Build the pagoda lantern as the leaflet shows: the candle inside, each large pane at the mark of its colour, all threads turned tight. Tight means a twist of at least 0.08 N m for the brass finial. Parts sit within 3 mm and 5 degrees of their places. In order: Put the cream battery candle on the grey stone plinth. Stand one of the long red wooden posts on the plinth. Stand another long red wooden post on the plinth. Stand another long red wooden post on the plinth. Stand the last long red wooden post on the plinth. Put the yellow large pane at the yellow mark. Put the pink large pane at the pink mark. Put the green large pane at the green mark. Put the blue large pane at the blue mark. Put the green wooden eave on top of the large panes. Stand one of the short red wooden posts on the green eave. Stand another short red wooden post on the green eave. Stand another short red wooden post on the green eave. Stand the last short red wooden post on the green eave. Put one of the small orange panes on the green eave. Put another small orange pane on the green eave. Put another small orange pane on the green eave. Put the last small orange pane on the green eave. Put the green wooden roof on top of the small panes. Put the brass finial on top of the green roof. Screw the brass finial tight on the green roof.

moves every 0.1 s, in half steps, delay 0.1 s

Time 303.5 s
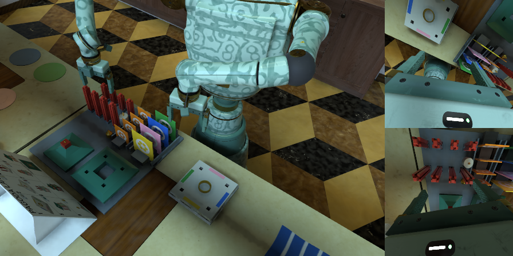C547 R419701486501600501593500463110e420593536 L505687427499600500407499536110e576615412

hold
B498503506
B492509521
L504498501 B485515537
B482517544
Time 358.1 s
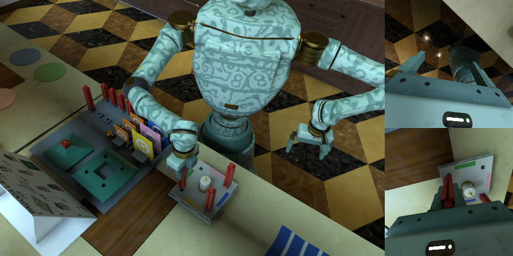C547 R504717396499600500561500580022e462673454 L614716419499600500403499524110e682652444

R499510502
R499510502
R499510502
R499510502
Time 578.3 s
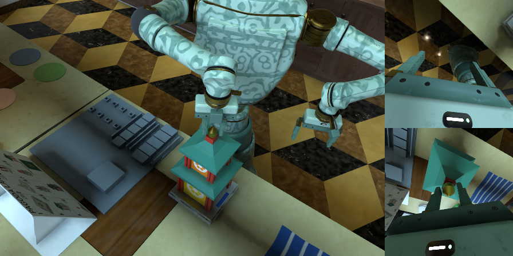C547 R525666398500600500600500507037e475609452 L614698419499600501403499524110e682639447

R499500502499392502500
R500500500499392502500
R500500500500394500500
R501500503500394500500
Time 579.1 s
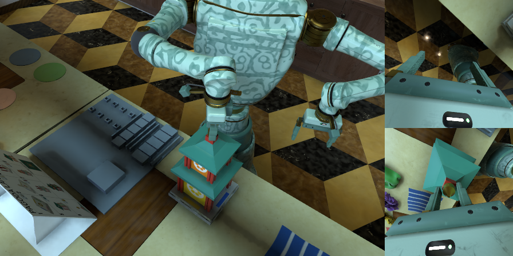C547 R524666398500600500492500600037e474623449 L614698419499600501403499524110e682639447

R499500502500392500500
R499500502499392502500
R501500503499394502500
R502500501500392500500
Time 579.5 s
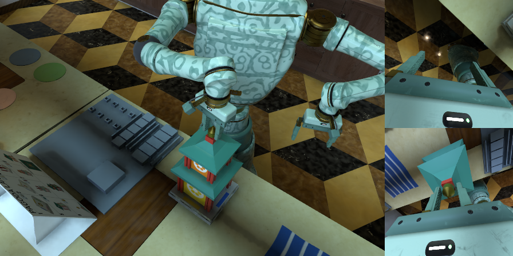C547 R524666398499600500418500557037e476632448 L614698419499600501403499524110e682639447

R500500500500392500500e506514499
R500500500500394500500e499498502
R499498502499394502500e496494502
R499498502498398499500e501504498
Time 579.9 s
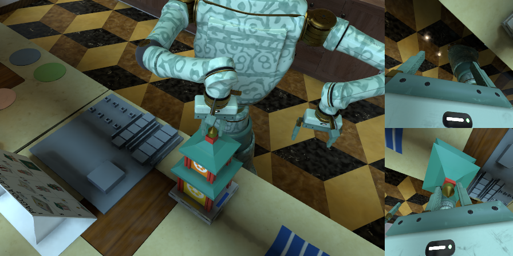C547 R525666398499600500402499481037e477633448 L614698419499600501403499524110e682639447

R499500502500410500500e500504500
R500500500500428500500e500500500
R502498501500448500500
R502498501500466500486e500494500
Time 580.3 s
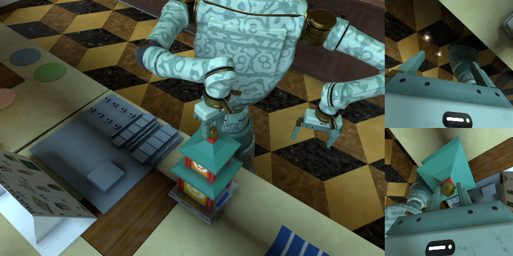C547 R525666398499600500426500433037e477634448 L614698419499600501403499524110e682639447

R499500502500484500500
hold
hold
R500500500500506500500
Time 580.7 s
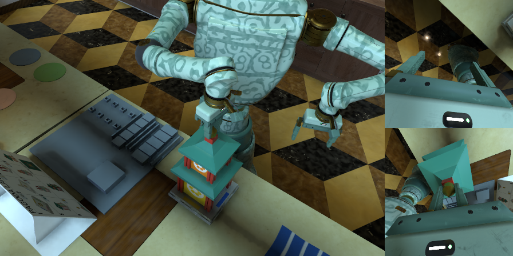C547 R525666398499600500431500428028e477633448 L614698419499600501403499524110e682639447

R500500500500520500495
R501500503500544500500
R499500502500576500500
R500500500500600500500
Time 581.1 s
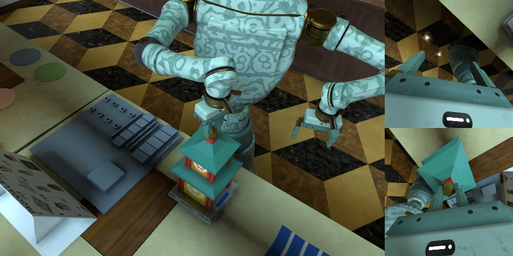C547 R525666398499600500412499453027e476630449 L614698419499600501403499524110e682639447

R500500500500608500500
R500500500500608500500
R500500500500608500500
R499500502500608500500
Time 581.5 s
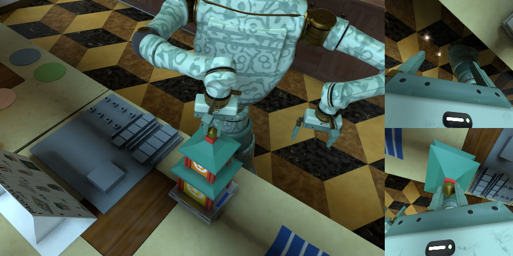C547 R525666398499600500402499521027e475624449 L614698419499600500403499524110e682639447

R499500502500608500500
R500500500500610500500
R502500501500610500500
R502500501500608500500
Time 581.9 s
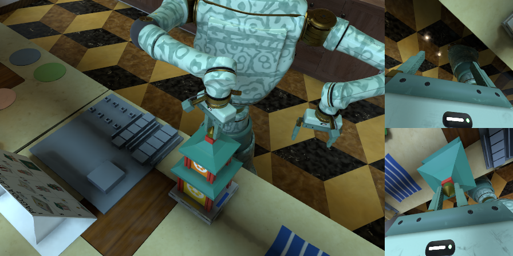C547 R525666398499600500447499585027e474616450 L614698419499600501403499524110e682639447

R500498500501608498500
R500498500501608498500
R502498501500608500500
R501498503500608500500
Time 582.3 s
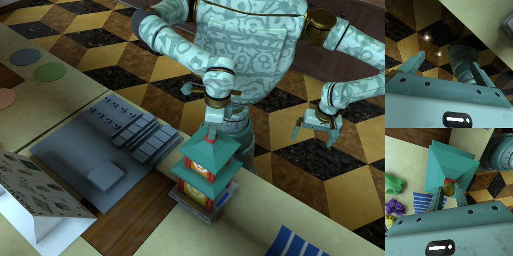C547 R525666398500600500524500597027e475610452 L614698419499600501403499524110e682639447

R501498503500608500500
R502498501500608500500e518460510
R502498501501608498500
R502498501501608498500e508482506
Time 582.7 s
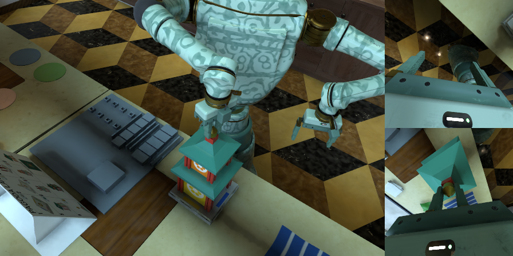C547 R525666398499600500586501550027e478602453 L614698419499600501403499524110e682639447

R502498501501608498500e502496501
R500498500501610498500e500500500
R499498502501610498500e498502499
R501498503500608500500e498502499
